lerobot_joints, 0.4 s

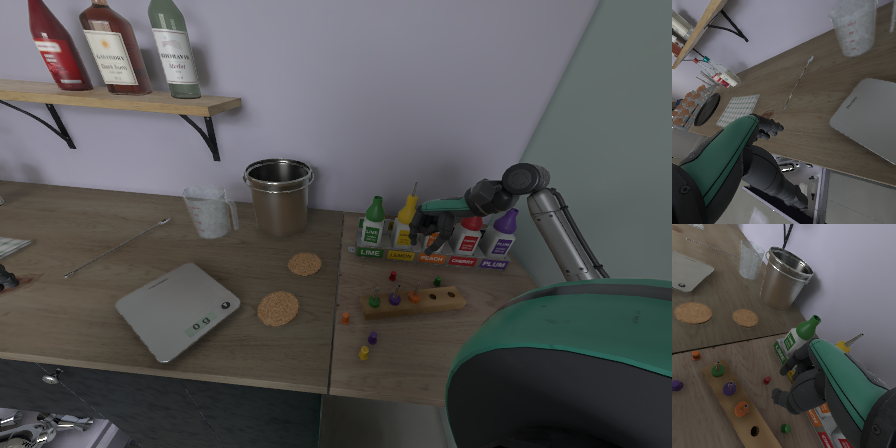R joints -20 46 60 122 79 -91 -2, 337 -467 151, 1 18 -98, 100 3 2, 12, tips 14 28 124, 15 66 125, 7 43 73, -10 40 66, -22 39 60. L joints 47 21 -15 104 22 -102 19, 572 207 153, 0 0 -100, -100 0 0, 96, tips 15 12 123, 21 -106 124, 4 -106 125, -13 -107 122, -28 -104 102. Torso joints 261. Base. Head -36 29. Camera 122 -53 473, 66 -51 -56, -58 -81 6
{"right_j1.pos": -20.4, "right_j2.pos": 45.9, "right_j3.pos": 60.0, "right_j4.pos": 121.9, "right_j5.pos": 78.6, "right_j6.pos": -91.1, "right_j7.pos": -2.5, "right_grip.pos": 12, "right_thumb_x.pos": 14.4, "right_thumb_y.pos": 27.6, "right_thumb_z.pos": 124.4, "right_index_x.pos": 15.1, "right_index_y.pos": 65.7, "right_index_z.pos": 125.5, "right_middle_x.pos": 6.7, "right_middle_y.pos": 43.2, "right_middle_z.pos": 73.5, "right_ring_x.pos": -9.9, "right_ring_y.pos": 39.8, "right_ring_z.pos": 65.5, "right_little_x.pos": -21.6, "right_little_y.pos": 39.1, "right_little_z.pos": 59.5, "left_j1.pos": 46.7, "left_j2.pos": 20.9, "left_j3.pos": -14.7, "left_j4.pos": 104.4, "left_j5.pos": 21.5, "left_j6.pos": -101.8, "left_j7.pos": 19.0, "left_grip.pos": 100, "left_thumb_x.pos": 15.1, "left_thumb_y.pos": 12.0, "left_thumb_z.pos": 123.1, "left_index_x.pos": 21.1, "left_index_y.pos": -105.7, "left_index_z.pos": 124.2, "left_middle_x.pos": 4.0, "left_middle_y.pos": -106.2, "left_middle_z.pos": 125.3, "left_ring_x.pos": -12.6, "left_ring_y.pos": -106.9, "left_ring_z.pos": 121.5, "left_little_x.pos": -28.1, "left_little_y.pos": -104.4, "left_little_z.pos": 102.2, "t1.pos": 260.7, "forward.pos": 0.0, "left.pos": 0.0, "turn_left.pos": 0.0, "pan.pos": -35.7, "tilt.pos": 28.9}

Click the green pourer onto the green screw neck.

{"right_j1.pos": -23.4, "right_j2.pos": 41.0, "right_j3.pos": 49.3, "right_j4.pos": 134.3, "right_j5.pos": 73.6, "right_j6.pos": -85.7, "right_j7.pos": 2.2, "right_grip.pos": 12, "right_thumb_x.pos": 14.5, "right_thumb_y.pos": 27.5, "right_thumb_z.pos": 124.5, "right_index_x.pos": 14.9, "right_index_y.pos": 66.3, "right_index_z.pos": 125.6, "right_middle_x.pos": 6.6, "right_middle_y.pos": 43.3, "right_middle_z.pos": 73.7, "right_ring_x.pos": -9.9, "right_ring_y.pos": 39.8, "right_ring_z.pos": 65.3, "right_little_x.pos": -21.3, "right_little_y.pos": 38.8, "right_little_z.pos": 59.2, "left_j1.pos": 46.7, "left_j2.pos": 20.9, "left_j3.pos": -14.7, "left_j4.pos": 104.4, "left_j5.pos": 21.5, "left_j6.pos": -101.8, "left_j7.pos": 19.0, "left_grip.pos": 100, "left_thumb_x.pos": 15.0, "left_thumb_y.pos": 12.0, "left_thumb_z.pos": 123.1, "left_index_x.pos": 21.1, "left_index_y.pos": -105.6, "left_index_z.pos": 124.2, "left_middle_x.pos": 4.0, "left_middle_y.pos": -106.2, "left_middle_z.pos": 125.3, "left_ring_x.pos": -12.6, "left_ring_y.pos": -106.9, "left_ring_z.pos": 121.5, "left_little_x.pos": -28.2, "left_little_y.pos": -104.4, "left_little_z.pos": 102.2, "t1.pos": 260.6, "forward.pos": 0.0, "left.pos": 0.0, "turn_left.pos": 0.0, "pan.pos": -35.6, "tilt.pos": 28.9}
